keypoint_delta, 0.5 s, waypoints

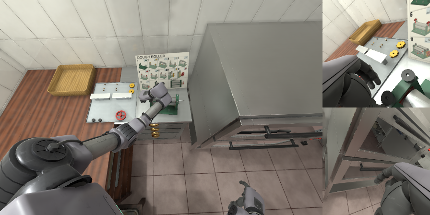R 369 721 -94, 0 100 0, 69 0 73, 62, tips 15 -6 124, 25 99 125, 5 44 74, -11 40 66, -27 37 59. L -102 792 467, 0 100 0, 94 0 -34, 39, tips 14 -18 125, 23 -72 126, 5 -72 125, -11 -40 66, -27 -38 60. Base. Head 43 63. Camera 939, 0 89 45, 100 0 0

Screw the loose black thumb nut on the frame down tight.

R500500500496500498503500504t500500500i500500500m500500500r500500500l500501500 L487500526494499504507499499t502492500i500500500m500501500r500500500l500500500 B500500500
